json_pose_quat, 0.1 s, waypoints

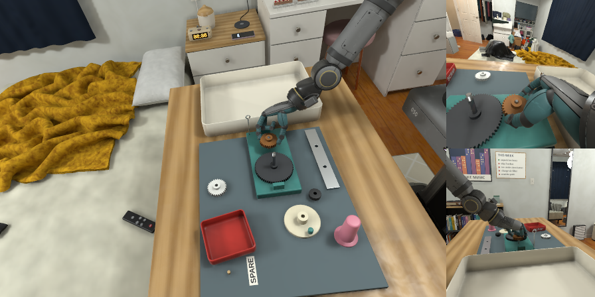R 580 -26 72, 29 50 -82, 87 -50 0, 28, tips 13 11 105, 12 66 105, 5 37 57. Base. Camera 669 484 634, 6 -66 -75, -99 7 -14
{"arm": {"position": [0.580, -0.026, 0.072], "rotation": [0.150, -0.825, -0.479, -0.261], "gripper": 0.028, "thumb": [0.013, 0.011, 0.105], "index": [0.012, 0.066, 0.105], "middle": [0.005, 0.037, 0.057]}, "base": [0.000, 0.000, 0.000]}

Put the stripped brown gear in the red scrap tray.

{"arm": {"position": [0.580, -0.026, 0.099], "rotation": [0.150, -0.825, -0.479, -0.260], "gripper": 0.013, "thumb": [0.014, 0.029, 0.102], "index": [0.014, 0.050, 0.102], "middle": [0.005, 0.037, 0.054]}}
